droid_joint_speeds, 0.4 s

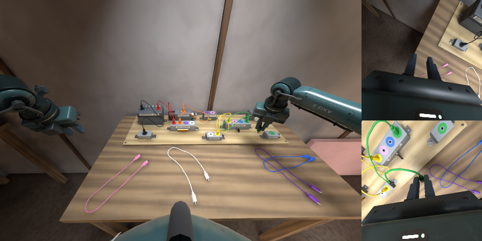R joints 83 58 -80 89 -104 88 -120, 536 -370 143, 18 -10 -98, -50 -87 0, 13. L joints 98 82 -88 121 -104 83 -126, 438 382 210, 41 11 -90, 26 -97 1, 26. Torso joints 390. Base. Head 0 38. Camera 116 0 511, 79 0 -62, 0 -100 0

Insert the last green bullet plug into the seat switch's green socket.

[-0.14, 0.33, 0.02, -0.09, -0.38, -0.72, -0.59, 1.00, 0.00, 0.00, 0.00, 0.00, 0.00, 0.00, 0.00, 0.76, 0.000, 0.000, 0.000, 0.000, 0.00, 0.00]
